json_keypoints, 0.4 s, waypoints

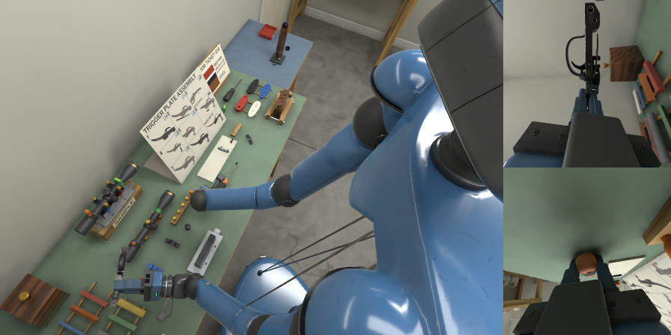R 459 -242 20, -1 -62 -79, 100 -2 0, 33. L 549 240 170, 88 44 16, 1 32 -95, 7. Base. Camera 219 300 1150, 12 -54 -84, -92 -38 12
{"right": {"points": [460.4, -168.5, 114.1, 432.3, -241.8, 19.6, 485.2, -243.0, 19.6]}, "left": {"points": [442.6, 187.2, 151.0, 548.9, 244.2, 157.0, 548.6, 235.3, 182.9]}, "base": [0.0, 0.0, 0.000]}

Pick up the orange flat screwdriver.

{"right": {"points": [467.1, -165.4, 167.8, 442.2, -235.3, 70.3, 492.0, -236.4, 71.1]}, "left": {"points": [442.6, 186.9, 151.4, 548.8, 242.7, 161.1, 548.6, 236.3, 180.0]}, "base": [0.0, 0.1, 0.000]}
